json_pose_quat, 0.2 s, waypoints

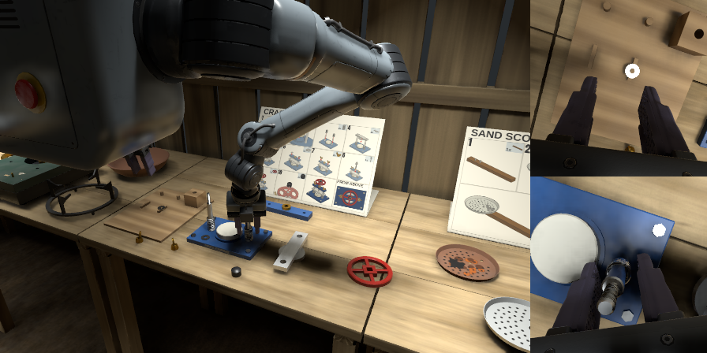R 379 -70 55, 31 16 -94, 46 -89 0, 36. L 402 287 153, 29 3 -96, 11 -99 1, 42. Base. Camera -368 -486 595, 82 40 -42, 43 -90 -2
{"right": {"position": [0.379, -0.070, 0.055], "rotation": [0.040, -0.957, -0.231, -0.173], "gripper": 0.036}, "left": {"position": [0.402, 0.287, 0.153], "rotation": [0.005, -0.987, -0.055, -0.149], "gripper": 0.042}, "base": [0.000, 0.000, 0.000]}

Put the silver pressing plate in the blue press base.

{"right": {"position": [0.379, -0.070, 0.062], "gripper": 0.066}}
